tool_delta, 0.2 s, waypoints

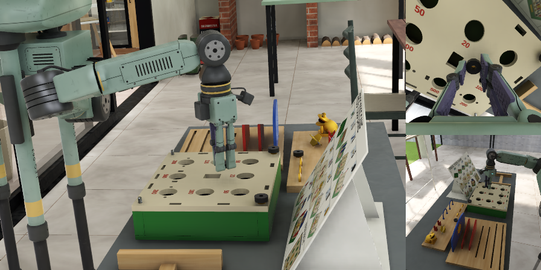R 5 481 1393, 1 100 0, 43 0 -90, 25. Base. Camera 611, -2 29 96, 100 7 0

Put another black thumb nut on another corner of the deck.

R395508489500500467475 B499500500
